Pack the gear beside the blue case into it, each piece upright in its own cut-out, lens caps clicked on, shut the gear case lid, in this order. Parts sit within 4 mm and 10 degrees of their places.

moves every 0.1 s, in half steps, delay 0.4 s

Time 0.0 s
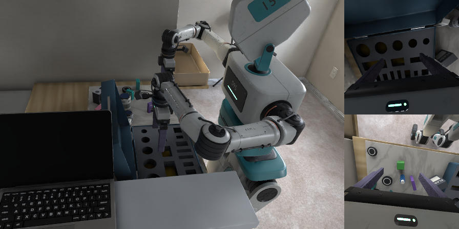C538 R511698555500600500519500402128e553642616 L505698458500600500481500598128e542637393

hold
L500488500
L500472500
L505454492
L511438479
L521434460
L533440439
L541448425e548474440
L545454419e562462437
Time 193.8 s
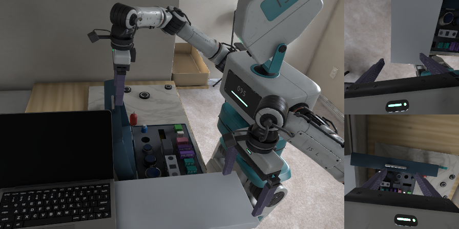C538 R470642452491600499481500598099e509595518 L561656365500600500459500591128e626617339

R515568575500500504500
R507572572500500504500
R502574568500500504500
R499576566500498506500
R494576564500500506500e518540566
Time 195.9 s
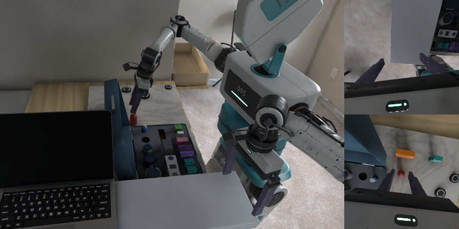C538 R474699507475597495480500598050e520626579 L561656365500600500459500591128e626617339

R501542502
R500542500
R500536500
R500526500
R500516500
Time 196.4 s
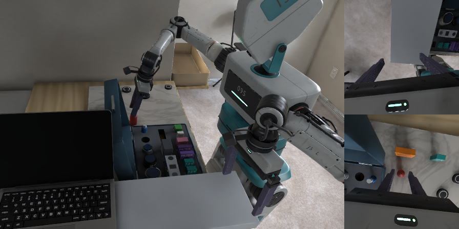C538 R475706507475597495480500598050e520628579 L561656365500600500459500591128e626617339

R500508500
hold
hold
R500498500501500502460
R500500500501500502460
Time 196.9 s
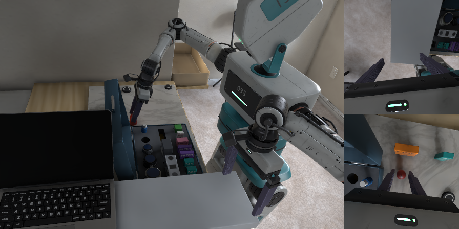C538 R475712507475597495480500598050e519629578 L561656365500600500459500591128e626617339

R500500500500500500460
hold
hold
hold
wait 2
R500500500500500500465
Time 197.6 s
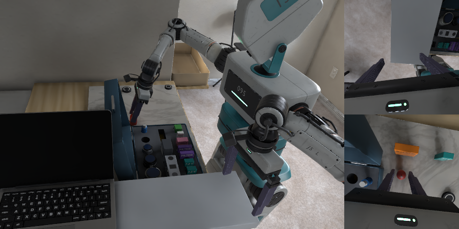C538 R475712507474597495480500598050e519629578 L561656365500600500459500591128e626617339

hold
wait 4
R500482500
R500462500
R502440495
R506424487500498500500
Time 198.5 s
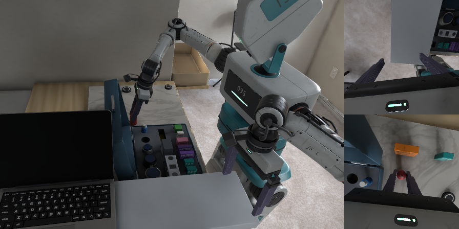C538 R475712507474597495480500598033e519629578 L561656365500600500459500591128e626617339

R514416469500492500500
R522422449500486500500
R529442428502484499500
R536466412499484498500
R540488406499484498500e460462432
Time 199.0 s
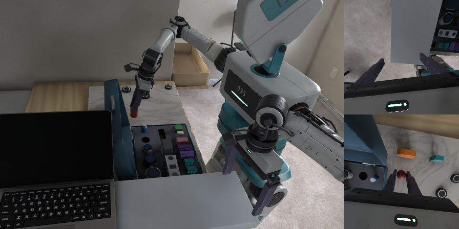C538 R476695504474596494478500597033e519625578 L561655365500600500459500591128e626617339

R541506408499484498500e462468427
R535520417498486501500e465482430
R529532429497488499500e471496438
R522540451497490499500
R513544472498494501500
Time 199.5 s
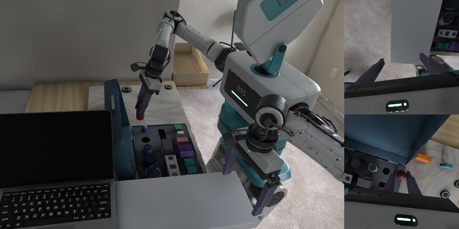C538 R486687481476597491463499593033e509615561 L561656365500600500459500591128e626617339

R505536485
R502524495500498500500
R502512499
R500504500
hold
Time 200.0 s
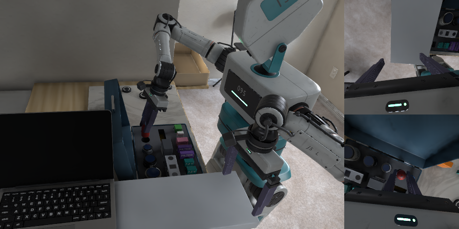C538 R491697469476596489456500590033e503616550 L561656365500600500459500591128e626617339

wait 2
R501502502
R501506502
R500508500
R500510500
R500512500
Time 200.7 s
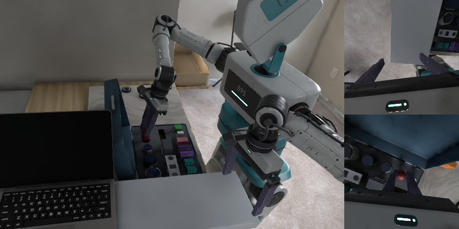C538 R491699468477597489456500590033e503617549 L561656365500600500459500591128e626617339

R500512500
R500510500
R500510500
R500512500
R500512500
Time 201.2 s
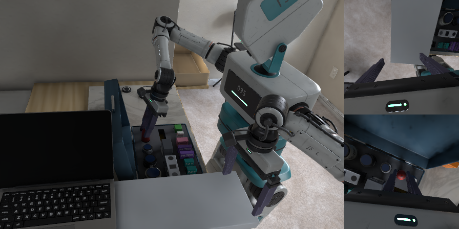C538 R491702469477597489456500590033e502618549 L561656365500600500459500591128e626617339

R500510500
R500510500
R500512500
R500512500
R500510500
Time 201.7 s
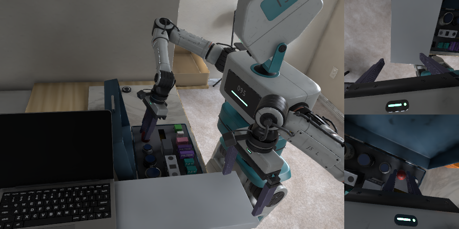C538 R491705469477597489456500590033e502620549 L561656365500600500459500591128e626617339

R500510500
R502510499
R500508500
hold
R500502500
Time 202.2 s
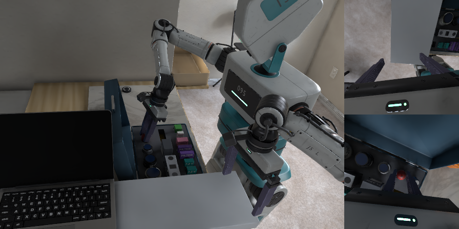C538 R491708469477597489456500590033e501622548 L561656365500600500459500591128e626617339

hold
R500502500499500498510
hold
R500502500500500500500
hold
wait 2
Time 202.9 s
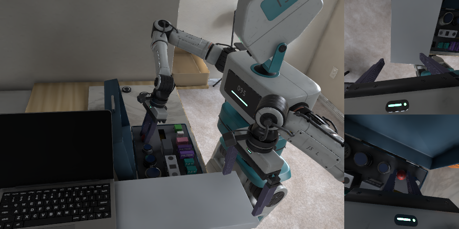C538 R491709469477597489456500590033e501622548 L562656365500600500459500591128e626617339

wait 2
R500482500e504482500
R499460503e508476505
R498446507500498500500e512478521
R497444516500492500497e516484532
R492456535500480500500e525494555
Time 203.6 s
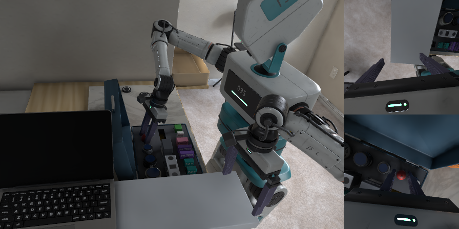C538 R491709469477597489456500590043e501622548 L561656365500600500459500591128e626617339

R486474554500470500500e534508575
R485486563500464500500
R484492566502464499500
R484494566502464499500
R483494564500464500500
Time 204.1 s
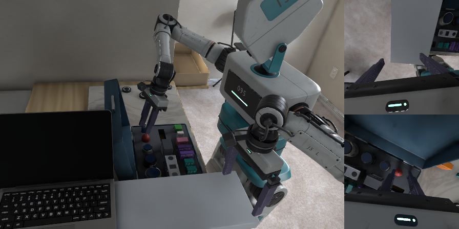C538 R490696473477596487449500586043e505617556 L561656365500600500459500591128e626617339

R483496564500464500500
R481498565502462499500
R476500562503462501500
R470502558501464502500
R462506553500464500500
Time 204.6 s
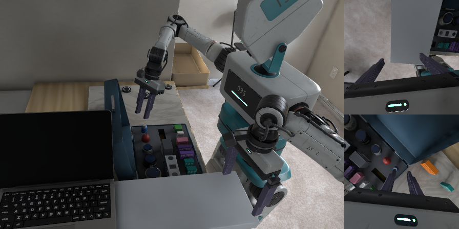C538 R486694490484596479423501564040e518625577 L561656365500600500459500591128e626617339

R452512543502462499500
R444518523503462501500
R441520501501464502500e465480468
R441524485501464502500e454478455
R443524478501464502500e449490449
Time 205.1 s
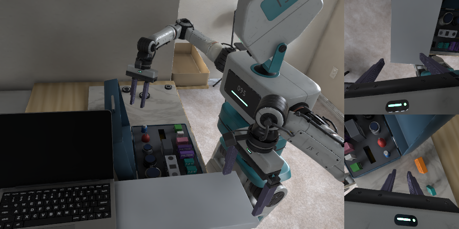C538 R477694508493596474405501530040e526631585 L562655365500600500459500591128e626617339

R449524476500466500500e453494447
R454520479501470502500
R464516483501478502500
R477512489499486503500
R488506496499492503500
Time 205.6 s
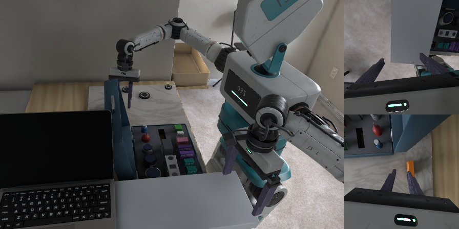C538 R461700507502597474400501496040e514628573 L561655365500600500459500591128e626617339

hold
hold
hold
R498512501
R498524501
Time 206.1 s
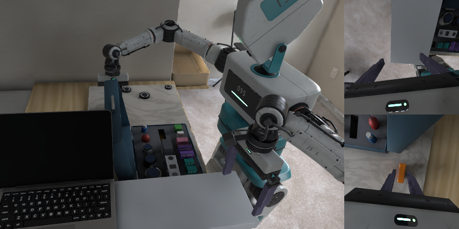C538 R454704504505596474402500480040e509628567 L561655365500600500459500591128e626617339

R498532501502500499500
R500534500
R500528500
R500518500
hold
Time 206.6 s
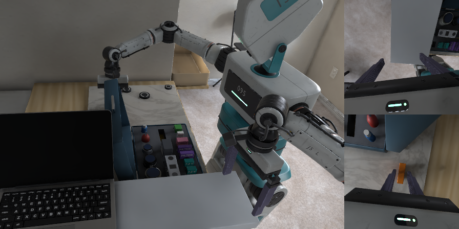C538 R454707504505597474402500480040e509629567 L561656365500600500459500591128e626617339

R500502500
R500500500500500500460
hold
hold
hold
